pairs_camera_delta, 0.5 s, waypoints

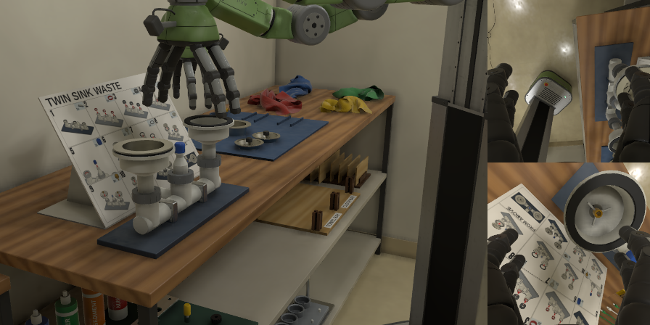R -122 -152 1320, 0 95 30, 37 28 -88, 118, tips 18 -67 147, 18 67 147, -18 67 147, -18 -67 147. L -85 -96 892, -1 95 30, -83 -18 54, 126, tips 18 74 147, 18 -74 147, -18 -74 147, -18 74 147. Base. Camera 492, 0 -95 -31

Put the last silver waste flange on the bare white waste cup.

R: position x=-1 y=+1 z=+0 rotation rx=+0.1 ry=+0.0 rz=-0.1 grip=+1 thumb thumb_x=+0 thumb_y=-1 thumb_z=+0 index index_x=+0 index_y=+0 index_z=+0 middle middle_x=+0 middle_y=+0 middle_z=+0 ring ring_x=+0 ring_y=-1 ring_z=+0 | L: position x=-1 y=+1 z=-1 rotation rx=+0.1 ry=+0.0 rz=+0.0 | base forward=-53 left=-71 turn_left=+0.0
